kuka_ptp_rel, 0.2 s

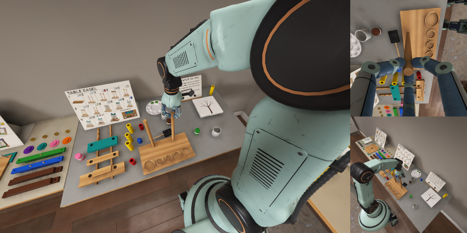R joints -13 8 114 -1 54 -135, 397 91 1100, -1 0 -100, -86 52 1, 13, tips 0 -15 145, 12 7 145, -13 8 145. Torso joints 318. Base. Head -17 53. Camera 40 188 1562, 58 -18 -79, -30 -96 0

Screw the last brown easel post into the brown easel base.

PTP_REL {A1 0.03, A2 -0.25, A3 0.33, A4 -0.06, A5 -0.15, A6 23.43}
GRIP(0.0)
SET_thumb({thumb_x 0.0, thumb_y 1.0, thumb_z 0.4})
SET_index({index_x -1.1, index_y -0.7, index_z 0.6})
SET_middle({middle_x 0.7, middle_y -0.6, middle_z 1.1})
